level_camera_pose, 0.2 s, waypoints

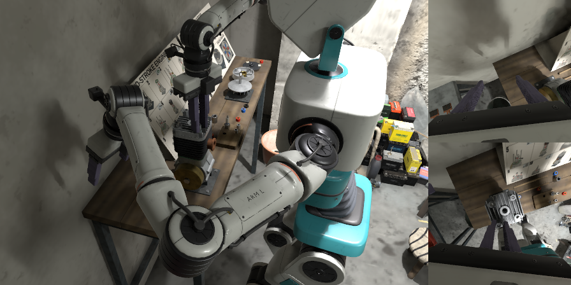R -40 572 747, 0 100 0, 70 0 72, 21. L -261 594 604, -35 91 23, 54 0 84, 93. Base. Camera 824, 0 65 76, 100 0 0
R490643437500600500570500572021 L435649401465591523554500584093 B500500500

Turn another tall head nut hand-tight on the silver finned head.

R490643437500600500531500595021
